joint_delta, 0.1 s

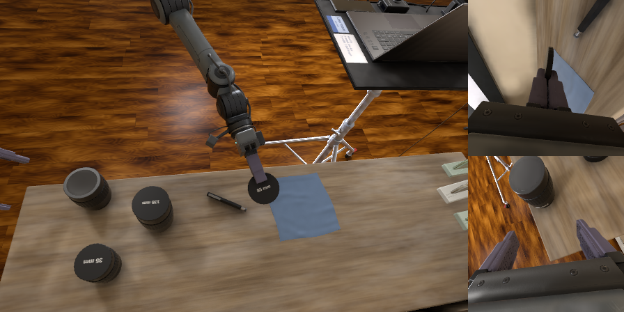R joints 55 33 -73 73 -57 8 -132, 525 -78 966, -1 63 -77, 95 -23 -20, 94. L joints -4 3 26 83 -10 -10 79, 548 481 929, 90 27 -34, -39 13 -91, 7. Torso joints 586. Camera 813 312 1515, -49 16 -86, 14 98 10

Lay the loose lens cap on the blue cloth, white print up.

L547518537474490416557493
